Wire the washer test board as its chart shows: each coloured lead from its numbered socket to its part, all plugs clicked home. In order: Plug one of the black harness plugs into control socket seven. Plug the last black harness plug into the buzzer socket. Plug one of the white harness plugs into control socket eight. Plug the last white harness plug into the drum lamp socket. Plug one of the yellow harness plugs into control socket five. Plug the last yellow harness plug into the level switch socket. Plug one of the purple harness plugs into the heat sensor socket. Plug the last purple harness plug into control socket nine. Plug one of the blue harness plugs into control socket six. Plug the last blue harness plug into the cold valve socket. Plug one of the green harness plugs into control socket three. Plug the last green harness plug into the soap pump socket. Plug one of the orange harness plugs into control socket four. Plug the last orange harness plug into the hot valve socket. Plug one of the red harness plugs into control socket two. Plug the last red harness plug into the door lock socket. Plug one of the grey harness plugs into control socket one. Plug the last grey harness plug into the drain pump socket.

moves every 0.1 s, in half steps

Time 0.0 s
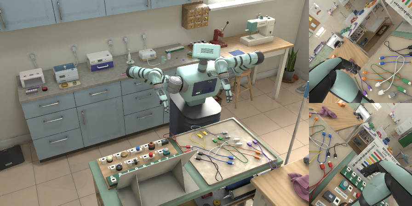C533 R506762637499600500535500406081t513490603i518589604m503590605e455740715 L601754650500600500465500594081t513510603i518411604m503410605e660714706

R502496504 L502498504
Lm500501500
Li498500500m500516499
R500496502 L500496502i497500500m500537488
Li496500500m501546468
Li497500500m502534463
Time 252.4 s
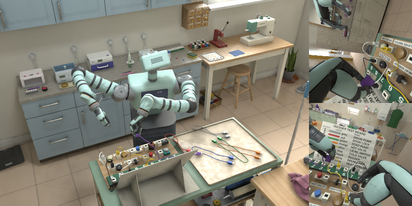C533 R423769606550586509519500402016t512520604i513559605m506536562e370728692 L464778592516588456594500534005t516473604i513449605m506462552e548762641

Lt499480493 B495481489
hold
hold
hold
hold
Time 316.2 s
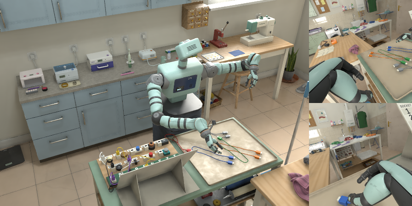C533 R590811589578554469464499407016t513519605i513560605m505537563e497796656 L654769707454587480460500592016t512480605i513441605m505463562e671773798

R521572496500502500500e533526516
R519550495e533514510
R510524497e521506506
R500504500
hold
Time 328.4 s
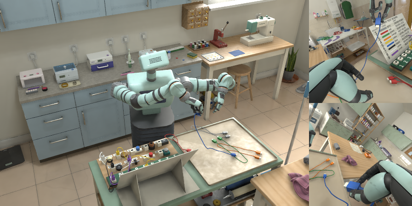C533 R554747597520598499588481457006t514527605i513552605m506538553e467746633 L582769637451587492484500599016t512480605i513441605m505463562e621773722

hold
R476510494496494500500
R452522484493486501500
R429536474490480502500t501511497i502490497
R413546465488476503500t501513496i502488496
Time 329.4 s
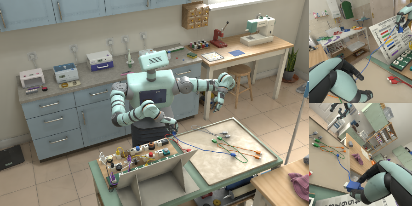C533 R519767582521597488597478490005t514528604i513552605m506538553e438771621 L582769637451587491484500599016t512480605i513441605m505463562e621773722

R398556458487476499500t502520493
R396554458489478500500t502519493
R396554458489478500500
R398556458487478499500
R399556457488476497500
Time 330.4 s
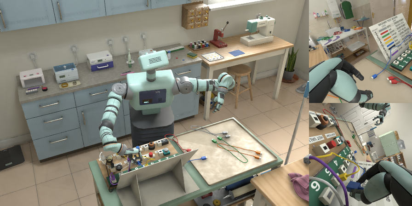C533 R468803559534591478590475535005t514528604i513552605m506538553e416788625 L582769637451587492484500599016t512480605i513441605m505463562e621773722

R486554498
R495530502t502517494i503483493
Rt500511496i502489496
Rt499509497i501491497
hold
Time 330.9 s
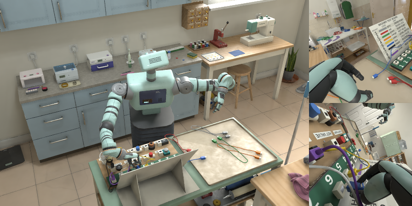C533 R468809559533592478590476535006t513527604i513553605m506538553e416792626 L582769637451587492484500599016t512480605i513441605m505463562e621773722

hold
hold
hold
R496500505488496497500
R495504507478494495500t501508498i501492498
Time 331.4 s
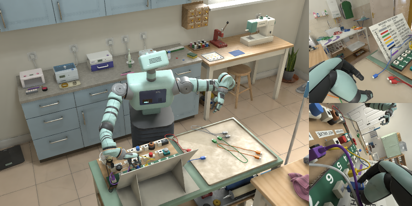C533 R467810559535590473589477538006t512527604i513553605m506538553e415793626 L582769637451587492484500599016t512480605i513441605m505463562e621773722

R496506505485498496500
R497506503494500498500t501507498m500500501
R497504501i501493498
R496500500
R494496499499500502500m500499501
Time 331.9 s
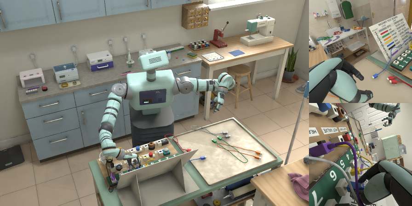C533 R467811558536588469589478540006t513527604i513553605m506538553e414796628 L582769637451587492484500599016t512480605i513441605m505463562e621773722

R496496498498498506500
R504498502492498514500
R509498504489498521500t500506499m500500501
R507498503493498517500
R504498502497498507500
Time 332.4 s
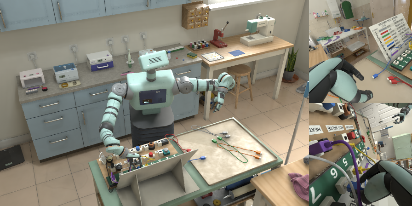C533 R468811558525590464590492542006t513527605i513553605m506537555e415794627 L582769637451587492484500599016t512480605i513441605m505463562e621773722

R501500503491500501500
R497500507485500496500
R493500512482500490500t501507498
R492502514481502489500t501509498i501492498
R493506512480500491500t501510497i501490497m500501499
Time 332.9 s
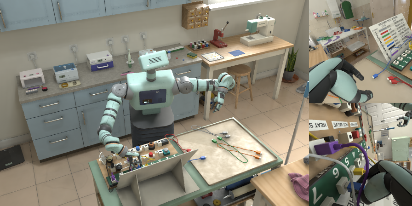C533 R468812560529582451590494543005t512527605i513553605m506537555e411801631 L582769637451587492484500599016t512480605i513441605m505463562e621773722

R493506510483500493500t502511497i502489497
R495506507492500494500t502512496i502488496
Rt502513496i502487496m500500499
hold
hold
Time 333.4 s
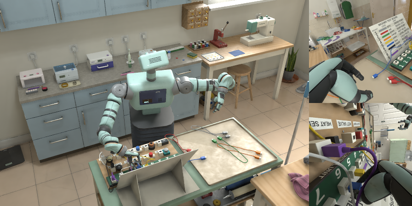C533 R467812560532578446590493543005t511528604i513553605m506538553e409806634 L582769638451587492484500599016t512480605i513441605m505463562e621773722

hold
hold
R496504498507498490500t504520492i504479492
R493506497512498481500t505530485i506469484m500500501
R493508497510498487500t506532483i506467482
R492508499i504467482m499500500
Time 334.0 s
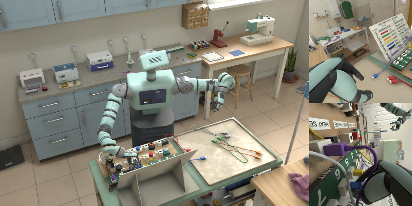C533 R467813560540578451588483544003t510530603i514553605m506538554e410806633 L582769638451587492484500599016t512480605i513441605m505463562e621773722

R494508499m500500499
R495510502
R497510501
R498510499
R499512497
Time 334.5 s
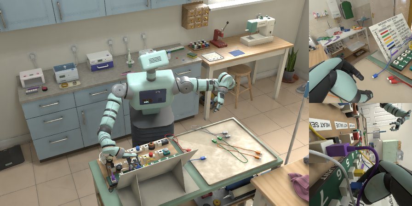C533 R467813560540578451588482544003t509530603i513554605m506538553e410806634 L582769638451587491484500599016t512480605i513441605m505463562e621773722

R499514497
R497514497
R495514496
R493516495
R493516497
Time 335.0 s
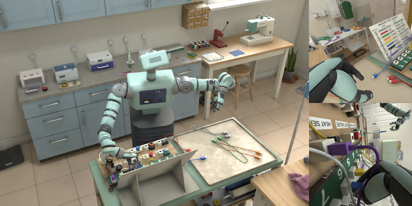C533 R467814560540577451588482544002t509532603i512555606m506538553e410806633 L583769638451587491484500599016t512480605i513441605m505463562e621773722

R494516499
R494516499
R496516498
hold
R497514497
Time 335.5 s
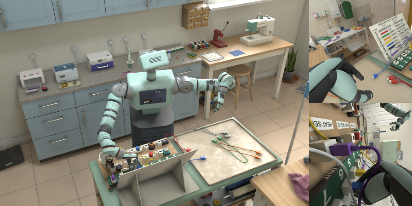C533 R467814560540577451588482544002t507532602i512555606m506538553e410807634 L582769638451587491484500599016t512480605i513441605m505463562e621773722

hold
hold
R496510498500500500500
hold
R496508498t508528486
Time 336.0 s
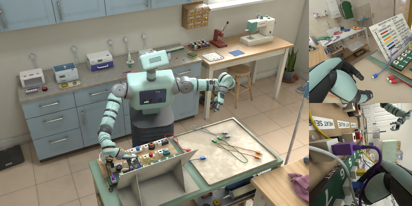C533 R467815560540577451588482544002t508532602i512555606m506538553e410807634 L582769638451587491484500599016t512480605i513441605m505463562e621773722

R498502499t507520491i505473488m500500502 L498498499
R499498502t506502499i502490496m500500504
R499498502t505489502i500502500m500498507
R497498501501500503500t504488502i499505500m499499507
R501492503505502513500t503488501
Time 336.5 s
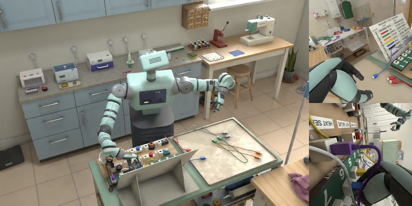C533 R467815560539578452588483544010t512524604i513557606m506536559e410807634 L583769637451587492484500599016t512480605i513441605m505463562e621773722

R506486502509502524500t502492501i500503500
R508484501512502529500t501495500i500501500m500500502
R508484501512502529500t501497500i500499500m500500501
R504488502507502518500t500499500
R499494502t500501500
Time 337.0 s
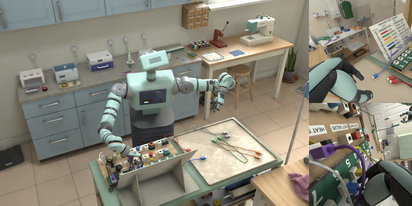C533 R468812560520589458591499541019t514516605i513559606m505536562e412797628 L583769637451587492484500599016t512480605i513441605m505463562e621773722

Rt499503500
R497498503500500500500t499504500i500496500
Rt499506500i500494500
Ri500493500
Rt500505500i501493500
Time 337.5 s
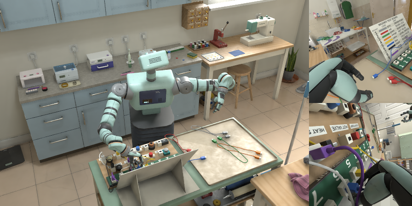C533 R468812560519589459591500541012t513521605i513555606m505536562e412797628 L582769637451587492484500599016t512480605i513441605m505463562e621773722

Rt500505500i501493500
Rt500505500i500496500
R497498501t500505499i501493498
Rt501511497i502487496m500500498
Rt501517494i503481492m500500497
Rt501518494i503481492
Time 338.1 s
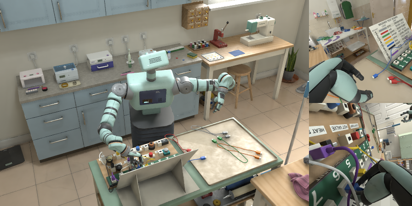C533 R468812560519589459591500541006t513525605i513550606m505536560e412797628 L583769637451587492484500599016t512480605i513441605m505463562e621773722

Rm500500497
hold
Rm500500497
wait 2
Rt501514495i503485494m500500498
R499496502t501512496i502487495m500500498
R499494502t501510497i502488496m500500498
R498490504t500509498i501489497m500500498
Rt500509498i501490497m500501498
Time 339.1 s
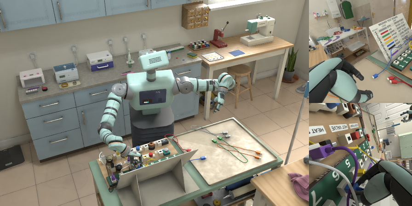C533 R469812560519589459591500541007t513524605i513550606m505537554e412797628 L582769637451587492484500599016t512480605i513441605m505463562e621773722

Rt500508498i501491497m500501499
hold
Rt500508498m500500501
Rt500506498i501494498
Rt500502500i500498500
Rt500499500i500501500m500500499
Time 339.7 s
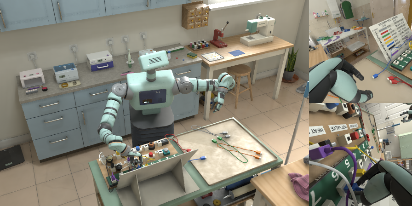C533 R469811560519589459591500541008t513523605i513551606m505538554e412797628 L582769637451587492484500599016t512480605i513441605m505463562e621773722

Rt500499500i500501500
Rt500498500i500502500
Rt500498500i499502500
Rt500495500i499506500m500500502
Ri500507499
Rt500499499m500499506
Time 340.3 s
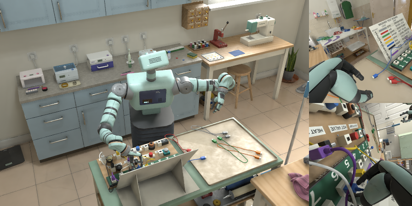C533 R469811560519589459591500541016t513518605i513557606m505537554e412796628 L582769637451587492484500599016t512480605i513441605m505463562e621773722

Rm500499503
Ri500501500m500500505
Rm500500504
R497494503m500500504
R494474513500502500500e501498498
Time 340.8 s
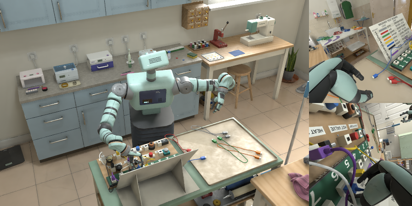C533 R468811560519589459591500541016t513519604i513560605m505536561e412796628 L582769637451587492484500599016t512480605i513441605m505463562e621773722

R497452523502504501500
R512432533510514502500
R528422536517526505500
R544434530522536505500
R557450524524542504500
